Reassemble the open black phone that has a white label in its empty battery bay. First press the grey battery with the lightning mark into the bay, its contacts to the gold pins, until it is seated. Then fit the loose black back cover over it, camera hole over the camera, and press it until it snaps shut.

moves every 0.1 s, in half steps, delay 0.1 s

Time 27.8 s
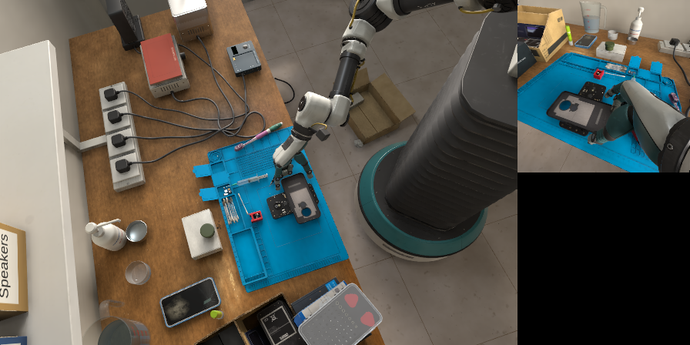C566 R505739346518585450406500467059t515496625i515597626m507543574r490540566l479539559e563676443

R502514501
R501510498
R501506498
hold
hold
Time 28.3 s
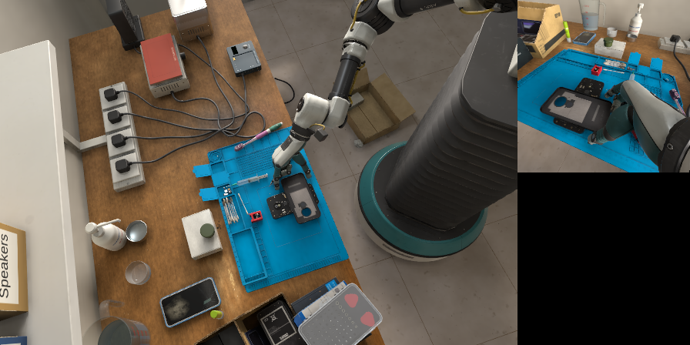C566 R504743347518585450406500467059t515496625i515597626m507543574r490540566l479539559e565679442

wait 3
R501496498
hold
hold
R501496498502500501500t500503500i500496500
hold
R503496497t500503500i500496500
R504496498499502502500t500503500i500497500
Ri500497500
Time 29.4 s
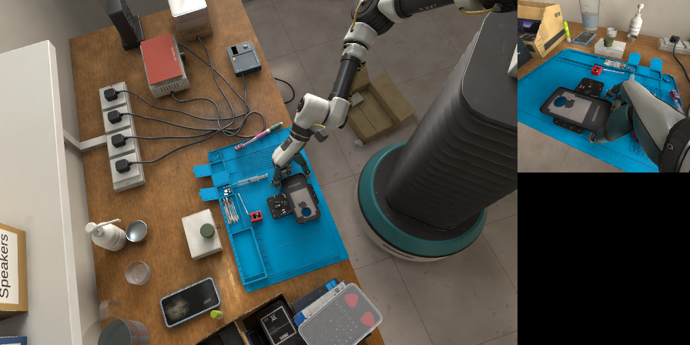C566 R504742346517585450406500467054t515499625i515593626m507543574r490540566l479539559e565679441

R503498500500500500500t500503500i500497500
Ri500497500
Rt500502500i500496500
Rt500503500
Rt500501500i500499500
Rt499504500i500496500m500500498r500500498l500500498
Rt500504500m500500497r500500497
R500492500t500505500i500495500m500500497l500500497
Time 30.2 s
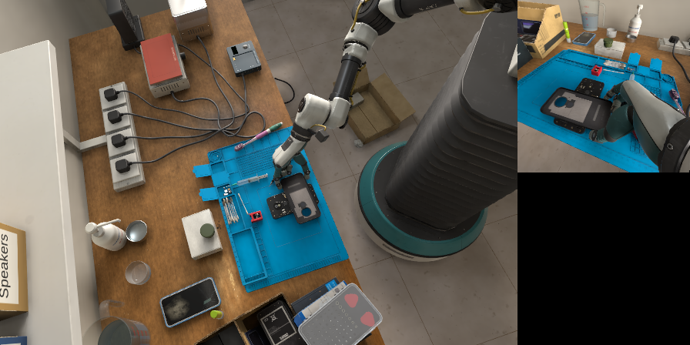C566 R505742346517585450405500468048t515502625i515589626m507543574r490540566l479539559e565679442

R498470499t500506500i500495500m500500497r500500497
R497446495503498503500i500494500m500500497r500500497l501501498
R495430488514488514500m500500497l501501498
R490424481525476529500r500501498l500501498
R482426475531466534500
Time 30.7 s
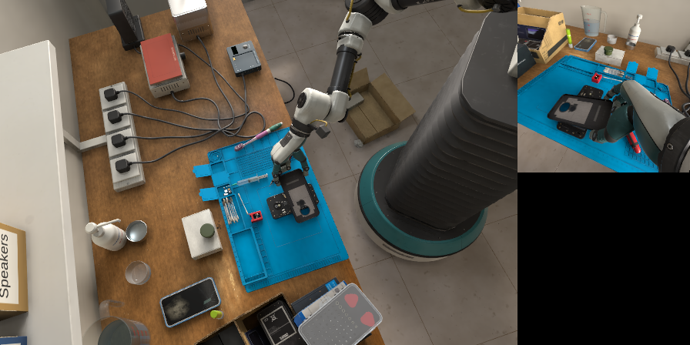C566 R504735346516586452406498466047t515503624i515588625m507544569r490540561l479540556e559670444

R474432468535460532500
R467442465532456527500
R464450462529454522500
R461458462523452516500
R460464461517450511500
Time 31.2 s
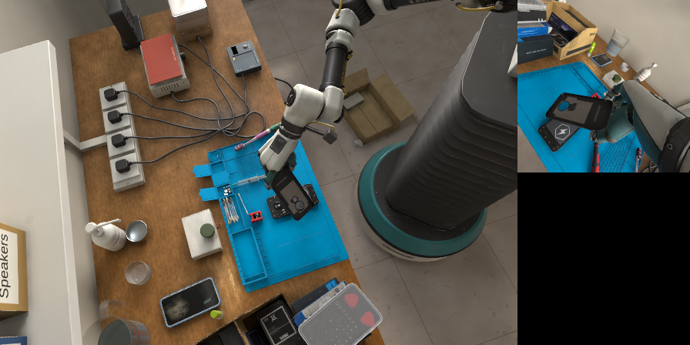C566 R495717338500599485429489430047t515503624i515588625m507543567r490541560l478541554e549666435

R457468461512448510500
R455472460507444514500
R457478461501440517500
R463482466498440524500
R469486471497442531500
